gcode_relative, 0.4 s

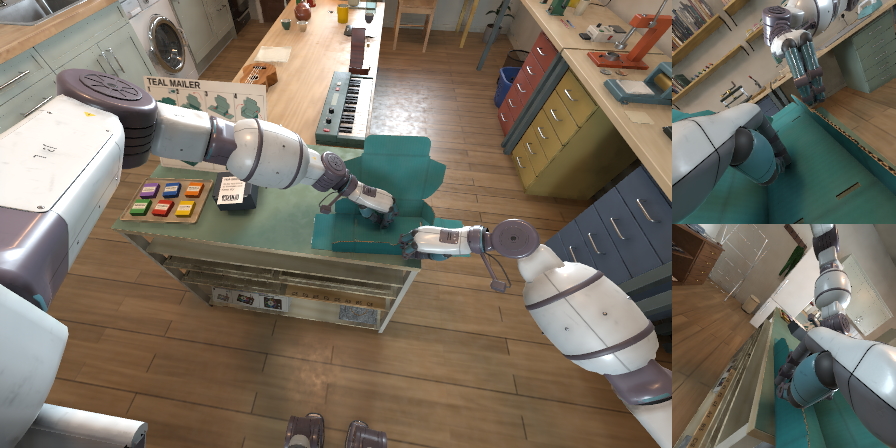R 516 -141 859, 20 31 -93, 9 94 33, 0, tips 20 50 152, 30 64 154, 6 63 154. L 632 -65 820, 1 -29 -96, 0 96 -29, 0, tips 14 -58 148, 26 -61 153, 3 -66 154. Base. Head 8 55. Camera 138 10 1504, 57 8 -82, 14 -99 0

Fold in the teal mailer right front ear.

T1 G91 G1 X-30.7 Y-13.3 Z-18.0 A3.1 B-7.9 C-1.6 S0.5
T2 M100 (thumb) -1.2 5.0 3.0
T2 M100 (index) 0.3 -3.8 1.9
T2 M100 (middle) -0.1 -2.1 1.0
